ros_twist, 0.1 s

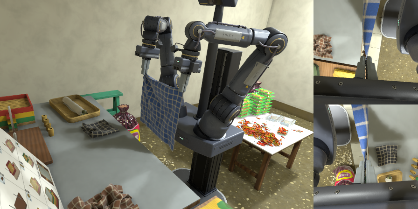R 312 -114 1112, 13 0 -99, 99 1 13, 2. L 312 160 1113, 13 0 -99, -99 -1 -13, 2. Base. Camera 904 759 1390, -57 -72 -39, -80 59 7

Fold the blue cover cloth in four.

right_twist: {linear: {x: 0.000, y: 0.000, z: 0.000}, angular: {x: 0.00, y: 0.00, z: 0.00}}
right_gripper: {position: 0.000}
left_twist: {linear: {x: 0.000, y: 0.000, z: 0.000}, angular: {x: 0.00, y: 0.00, z: 0.00}}
left_gripper: {position: 0.000}
cmd_vel: {linear: {x: 0.000, y: 0.000}, angular: {z: 0.00}}
